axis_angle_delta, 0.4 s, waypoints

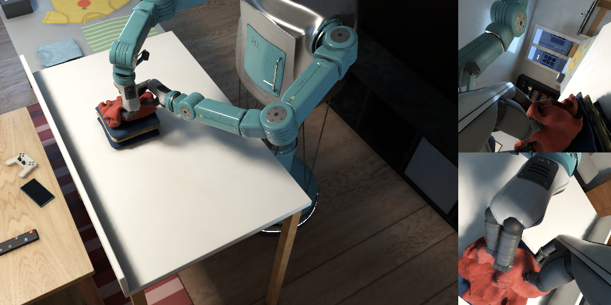R 595 -127 142, 10 -60 -80, 13 80 -58, 4, tips 18 39 124, 22 58 125, 5 57 124. L 533 -120 143, 44 -53 -72, 0 81 -59, 3, tips 14 -42 122, 19 -60 125, 5 -60 125. Base. Camera 970 911 1171, -40 -51 -76, -81 59 3

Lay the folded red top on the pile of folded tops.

right position: 0.1 0.0 -1.1; rotation: 0.92 0.24 -0.32 1.7; gripper: 0.0; thumb: 0.3 3.6 -2.0; index: -0.2 -2.4 -1.1; middle: -0.1 -1.0 -0.5
left position: 0.0 0.0 -1.1; rotation: 0.94 0.16 -0.30 1.8; gripper: 0.0; thumb: 0.6 -3.2 -1.8; index: 0.1 2.4 -1.1; middle: 0.0 1.3 -0.7
base: 0.0 0.0 0.0
